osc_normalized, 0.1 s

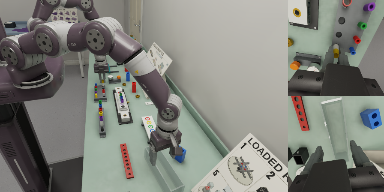R 466 -504 914, 0 0 -100, 100 9 0, 72. L 358 257 865, 1 0 -100, -99 10 -1, 15. Base. Camera 241 -871 1436, 31 79 -53, 94 -34 4

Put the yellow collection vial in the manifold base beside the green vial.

[-0.002, 0.001, 0.002, 0.000, 0.000, 0.000, -0.52, 0.048, -0.104, 0.049, -0.002, 0.004, 0.000, 0.76, 0.000, 0.000, 0.000]
